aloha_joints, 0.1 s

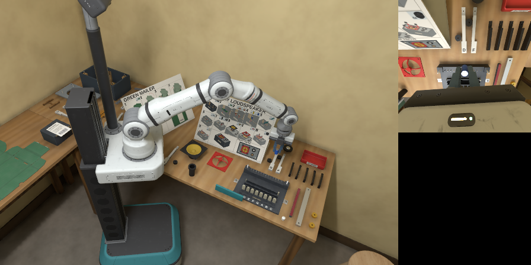R joints 2 56 67 0 57 -63, 745 -18 972, 0 0 -100, 88 -48 0, 16. Torso joints 599. Base. Camera 182 -972 2012, 12 72 -68, 99 -11 5
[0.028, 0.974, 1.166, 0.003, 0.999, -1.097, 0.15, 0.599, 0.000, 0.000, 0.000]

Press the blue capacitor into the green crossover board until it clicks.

[-0.029, 0.880, 1.254, 0.003, 1.016, -1.066, 0.00, 0.599, 0.000, 0.000, 0.000]
